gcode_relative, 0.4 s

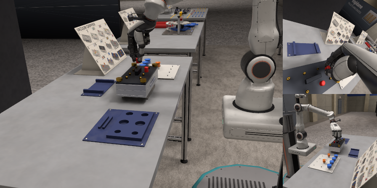R 580 -42 144, 1 -2 -100, 69 -72 2, 6, tips 21 51 176, 34 79 179, 8 79 177, -14 61 80, -31 59 72. Base. Camera 251 1203 468, 23 -90 -37, -97 -23 -4

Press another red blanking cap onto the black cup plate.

G91 G1 X14.0 Y73.8 Z-7.6 A0.0 B-0.1 C-3.8 S0.0
